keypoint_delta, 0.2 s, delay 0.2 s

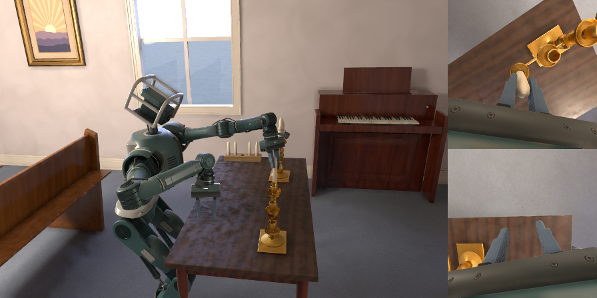R -88 698 1182, 0 95 -30, -100 -1 -2, 47. L 216 625 1486, 14 97 -21, -82 0 -57, 20. Base. Camera 930, -1 34 94, 100 3 0

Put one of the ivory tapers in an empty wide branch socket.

L500510500515500511483500489 B500500500
